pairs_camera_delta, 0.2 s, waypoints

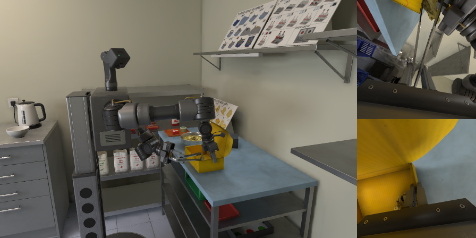R 202 232 1350, 29 91 31, 30 22 -93, 6. L 21 205 1234, 83 26 -49, 21 -97 -15, 23. Base. Camera 1479, -1 -97 -25

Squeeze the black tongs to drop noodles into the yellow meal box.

R: position x=+0 y=+0 z=+0 rotation rx=+0.0 ry=+0.1 rz=+0.0 grip=-6 | L: position x=-17 y=-1 z=-18 rotation rx=+0.0 ry=+0.1 rz=+0.0 grip=-1 | base forward=+0 left=+0 turn_left=+0.0
